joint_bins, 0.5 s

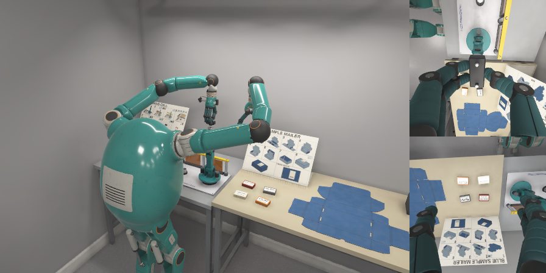R joints 108 109 -66 109 119 -113 -60, 306 -426 447, -1 1 -100, 0 100 1, 126, tips 0 -75 146, 12 74 147, -12 74 147. L joints 128 15 -76 60 -64 98 73, 413 -138 408, -1 0 -100, 100 -1 -1, 18, tips 0 17 145, 12 -19 146, -12 -18 147. Torso joints 477. Base. Camera -967 -866 985, 80 45 -40, 49 -87 1

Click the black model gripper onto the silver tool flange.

128 128 128 128 128 128 128 255 128 128 128 128 128 128 128 128 128 123 132 127 141 125 120 130 7 128 128 128 128 128 128 128 128 128 128 128 128 128
